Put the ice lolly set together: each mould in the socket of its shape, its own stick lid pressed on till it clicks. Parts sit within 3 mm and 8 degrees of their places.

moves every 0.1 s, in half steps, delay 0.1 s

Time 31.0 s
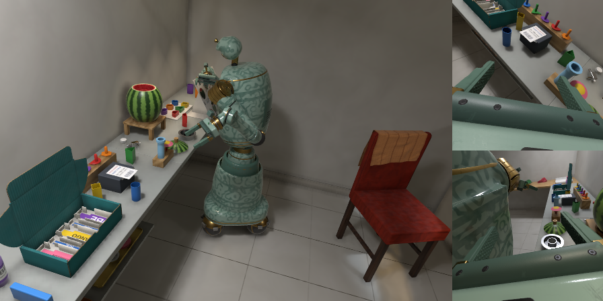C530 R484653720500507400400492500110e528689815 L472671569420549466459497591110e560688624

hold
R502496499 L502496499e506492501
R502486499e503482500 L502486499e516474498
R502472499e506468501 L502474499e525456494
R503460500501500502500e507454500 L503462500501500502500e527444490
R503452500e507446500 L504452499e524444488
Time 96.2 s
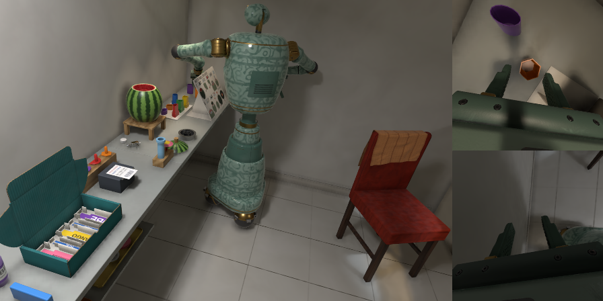C530 R634699832551586500501500400048e670630808 L464697847498595531600500506057e433617771

hold
hold
hold
L500500497
L500502497
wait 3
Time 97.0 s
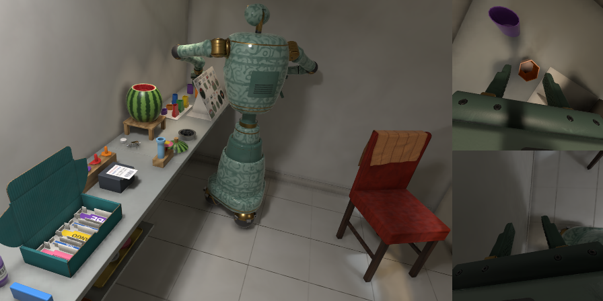C530 R634699832551586500501500400048e670630808 L464698847498595531600500506057e433617771

L501514502
L502532503
L503542505
L502544506
L503538505500500500500
L502530503
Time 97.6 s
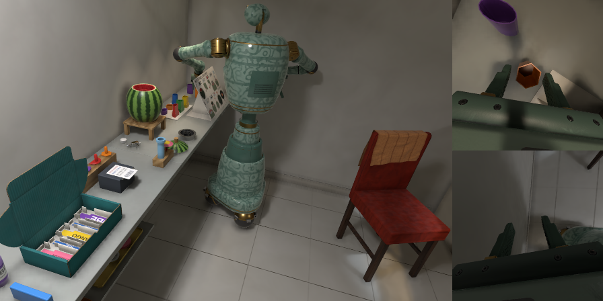C530 R633699832551586500501500400048e670630808 L464706849498595531600500506057e436622773

L501516502
hold
hold
L500500500500500500460
L500500500500500500460
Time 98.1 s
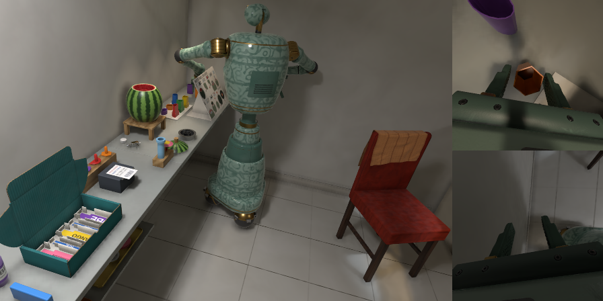C530 R633699832551586500501500400048e670630808 L465710849498595531600500506057e438624774

L502500499500500500460
L500498500500500500490
L499494498500500500490
L499474498500500500490
L498450494500498500500
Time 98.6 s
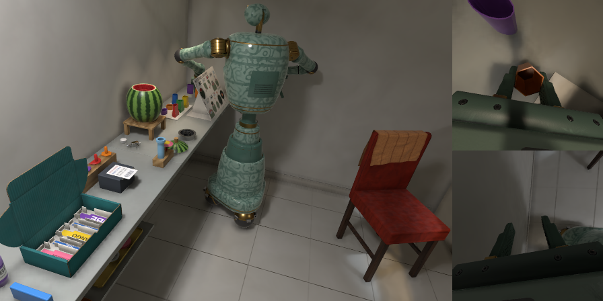C530 R634699832551586500501500400048e670630808 L465710849498595531600500506036e438624774

L487426478500492500500
L477412460500486500500e460446460
L469410449499482498500
L466412441499480498500
L461418434497480500500
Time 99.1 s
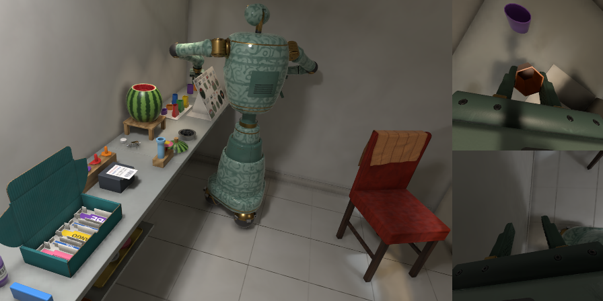C530 R634699832551586500501500400048e670630808 L460691842495595531599500515036e429613766

L456426428497478500500
L451440417498478501500
L448456409500478500500
L445472404500478500500
L442484401497480500500
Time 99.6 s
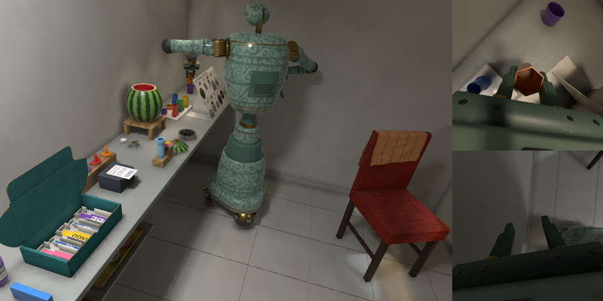C530 R634699832551586500501500400048e670630808 L449673822490595530594500533036e421603743

L442500401497480500500
L442514401500478500500
L444528403500478500500
L447538408498480501500
L451552413498480501500e517490437
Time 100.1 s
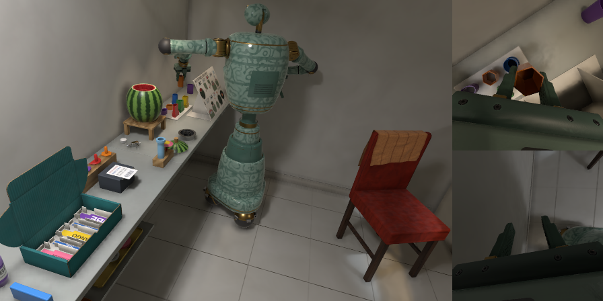C530 R634699832551586500501500400048e670630808 L434674796485595527586499551036e422598715

L453564420500480500500e516496450
L458570430500480500500
L465570437498482501500
L474556450498486501500
L481538467500490500500
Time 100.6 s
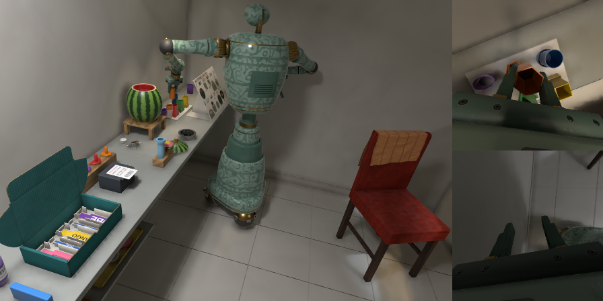C530 R633698832551586500501500400048e670630808 L422691776480595523575500566036e426597705

L491518484
L498506494
hold
hold
hold
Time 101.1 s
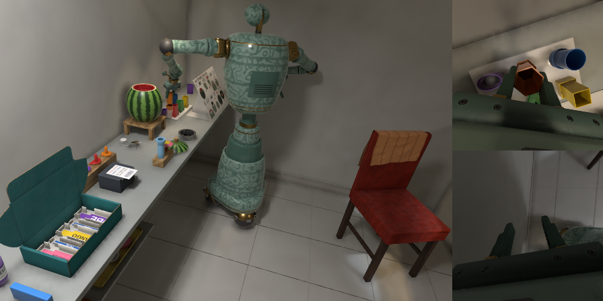C530 R633699832551586500501500400048e670630808 L420697771479595522572500569036e426597704

hold
L501498502
hold
L501498502
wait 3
L500514497
L500530497
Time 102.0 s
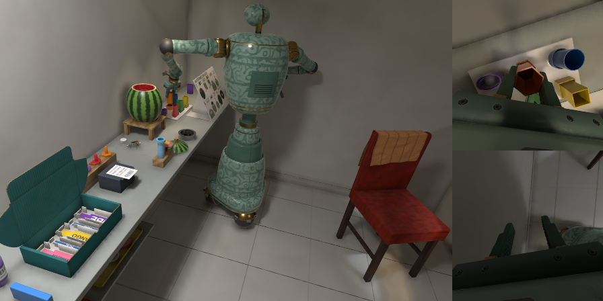C530 R633699832551586500501500400048e670630808 L420697771479595522572500569036e426597705

L500536497
L499536498
L500534500
L502530499
L500516500
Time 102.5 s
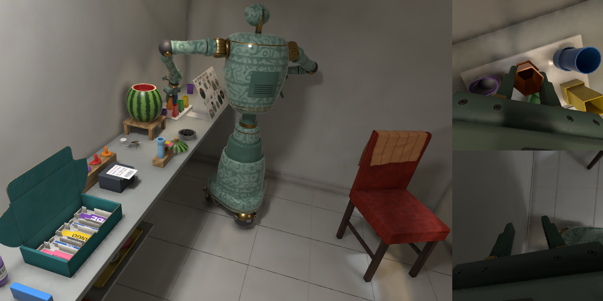C530 R633699832551586500501500400048e670630808 L420706771479595522572500569036e423600711

hold
hold
hold
L500502500500500500521
hold
hold
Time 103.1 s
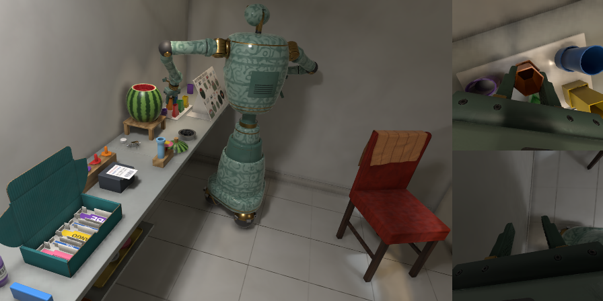C530 R634699832551586500501500400048e670630808 L420708771479595522572500569036e423600712

hold
L500486497
L502464496
L505438497501502502500
L504414499501504502500e522476438
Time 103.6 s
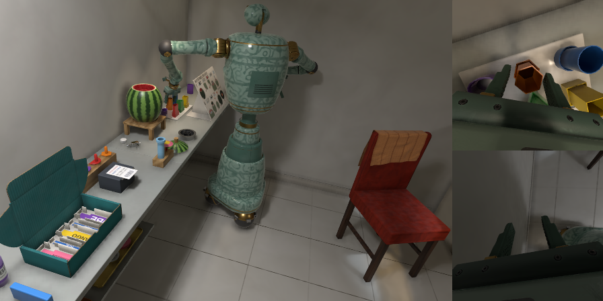C530 R633699832551586500501500400048e670630808 L420705771479595522572500569057e424599710

L512422524501512502515e516490460
L522456565504520502500
L528488598505524504500
L530502609506524505500
L532506607508524504500
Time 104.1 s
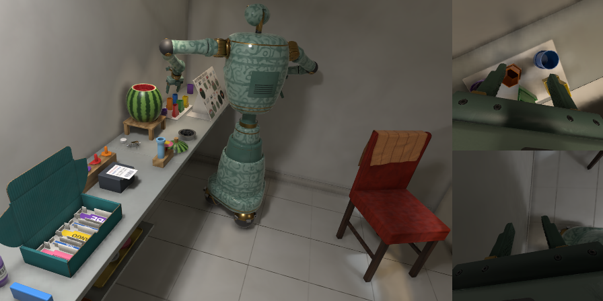C530 R634699832551586500501500400048e670630808 L424690782480594527581500559072e424598708

L533506606508524504500
L532506605507522503500
L531508606507522503500
L531508606507524503500
L532508605507524503500e508516587
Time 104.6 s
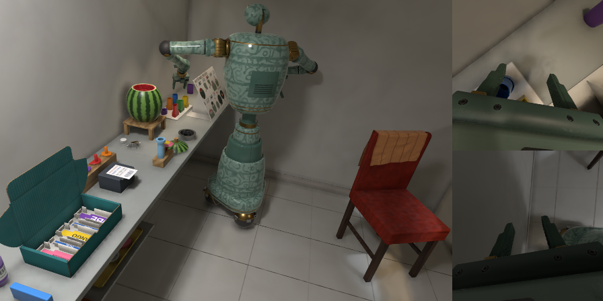C530 R633699832551586500501500400048e670630808 L432692811483592537591500541072e421605732

L532506605508522501500e513514588
L533506606508522501500
L532508605508524501500
L532506605508524501500
L532506600508522501500
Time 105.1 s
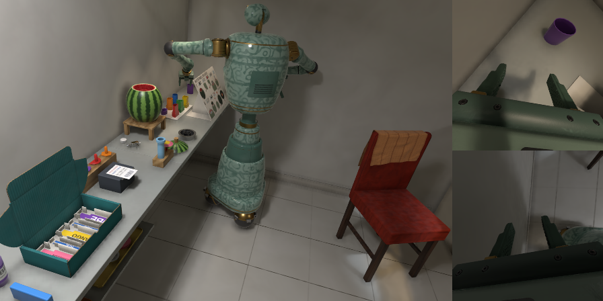C530 R633699832551586500501500400048e670630808 L441695840491589545598500520072e425610756

L529506597508520501500
L524506583506518501500
L518502561506514501500
L510500535504508499500
hold
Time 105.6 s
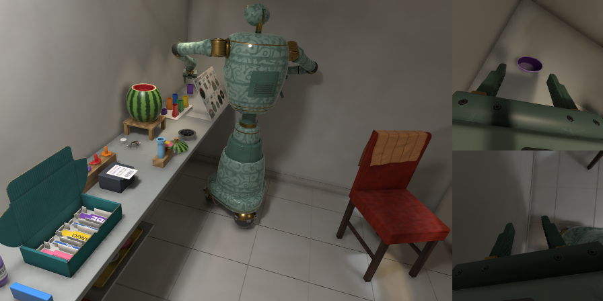C530 R634699832551586500501500400048e670630808 L448697862498586550600500503072e434614774

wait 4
L499500498
hold
hold
hold
L501516504
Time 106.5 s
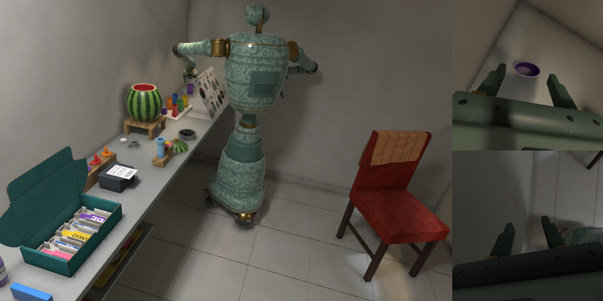C530 R634699832551586500501500400048e670630808 L449697865500586552600500501072e434614775

L500532510
L502544513500502503500
L503544515
L501540512
L500530510
